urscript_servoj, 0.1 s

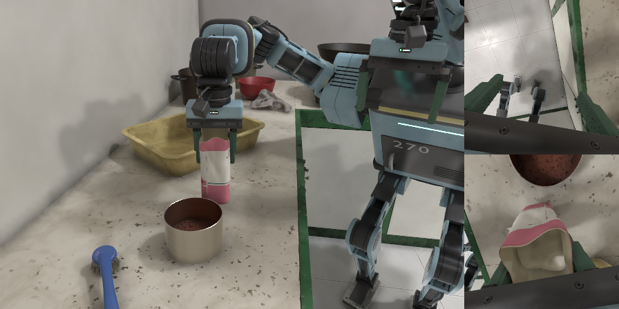R joints -6 140 49 74 122 -87 -13, 638 -360 133, 0 0 -100, 58 -82 0, 59. L joints 164 -1 -79 70 116 -109 78, 496 -56 259, 0 0 -100, 0 -100 0, 110. Torso joints 127. Camera 1136 47 439, -73 -53 -42, -59 81 0
servoj([-0.1057, 2.4348, 0.8485, 1.2976, 2.1232, -1.5189, -0.2298]) # right
rq_move(118) # right
servoj([2.8609, -0.0121, -1.3785, 1.2195, 2.0287, -1.8999, 1.3622]) # left
rq_move(0) # left
set_torso([0.127])

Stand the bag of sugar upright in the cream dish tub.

servoj([-0.0992, 2.4369, 0.8506, 1.2955, 2.1244, -1.5247, -0.2288]) # right
rq_move(128) # right
servoj([2.8603, -0.0100, -1.3782, 1.2238, 2.0290, -1.8988, 1.3643]) # left
